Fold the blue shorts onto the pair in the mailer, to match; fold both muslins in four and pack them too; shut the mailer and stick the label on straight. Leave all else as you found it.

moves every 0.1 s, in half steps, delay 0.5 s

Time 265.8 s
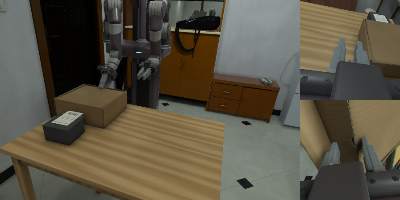C523 R436602519476572435475430433042e446491571 L490581507466526409406500535020e507499552

hold
R500496503
R500488503 L500488503
R500474503e500476497 L498474501e500474506
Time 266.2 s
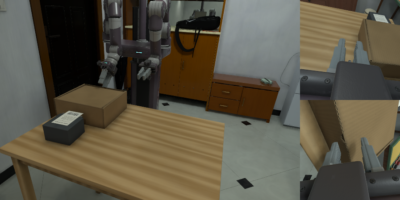C523 R436598519476572435475431432042e446489572 L490581508466526409406500535020e507499552

R500458503e500460494 L498458501e500458503
R498448501e500450497 L500448503e498448501
R498444501e498446504 L500442503e500442503
R500448503e500450503 L500446503e500448503
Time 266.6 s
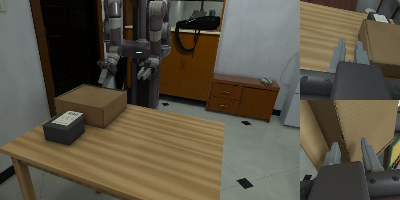C523 R436597519476572435475431433042e446488572 L490581508466526409406500535020e508498552

R500452503e500452500 L500452503e500452500
R500458503e500458497 L498458501e499460498
R500470503e502470493 L498470501e498472494
hold
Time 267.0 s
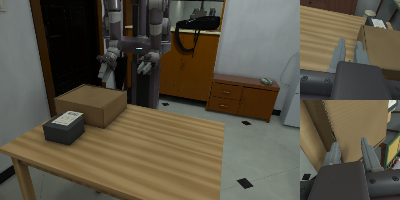C523 R436587519476572435475431433042e446478572 L490570508467526409406500535020e508487553

hold
hold
hold
hold
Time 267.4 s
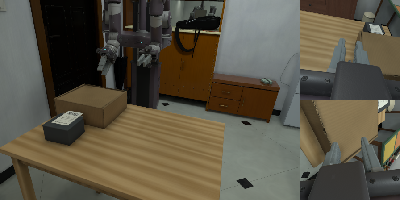C523 R436578520476572435475431432042e446469572 L490562508466526409406500535020e507479553

R498498501 B501500500
B509500500
B522500500
B536500500
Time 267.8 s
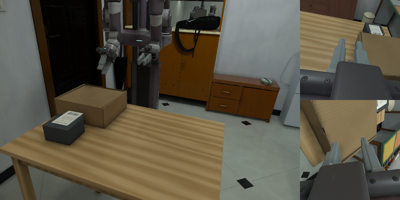C523 R436578520476572435475431432042e446469571 L490561508466526409406500535020e507479552

B547500499
B553500499
B554500499
B551500500
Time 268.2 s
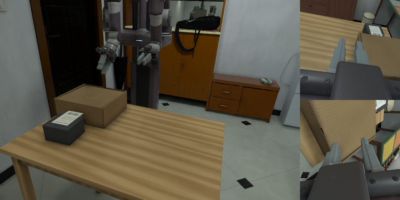C523 R435578517476572434475430433042e445469567 L489561505466525409406500535020e506479548

B541500500
B530500500
B515500499
hold
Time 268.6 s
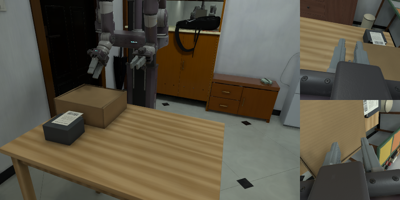C523 R426578495476572435475431432042e437469547 L480562483466526409406500535020e498479528

hold
hold
hold
hold
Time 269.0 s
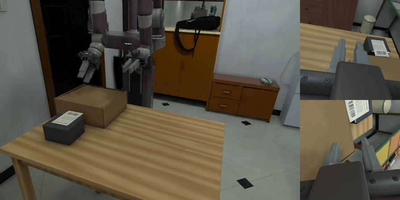C523 R421579482476572435475431432042e432469535 L475562470466526410406500535020e493479516

hold
hold
hold
R495510475506500498500
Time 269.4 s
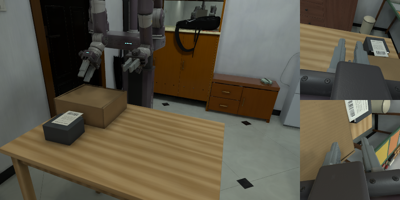C523 R422578484476572435475430433042e432469535 L476561472466525409406500535020e493479516

R489526444512500495500
R485532431516500494500
R485530431516500494500
R488528434515500493500
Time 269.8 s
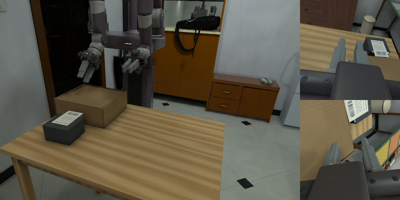C523 R421578483476572435475431433042e432469535 L476561471466525409406500535020e493479516

R488526437513500494500
R486524438513500494500
R488524439513498494500
R495516457509498495500
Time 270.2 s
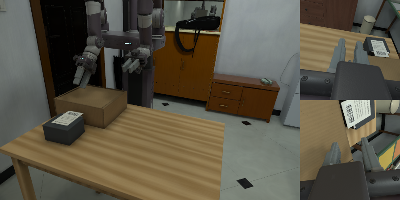C523 R419585469478579443472439426042e427475528 L476561471466526409406500535020e493479516

R500504482 L498498501
R500498497
hold
hold
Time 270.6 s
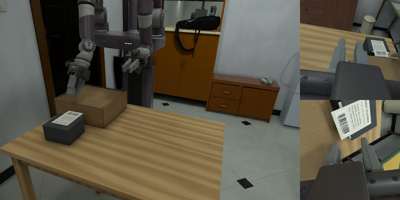C523 R416591456481586452470449420042e423483521 L476561471466526409406500535020e493479516

R497510503
R494528500
R493536498
R493538501
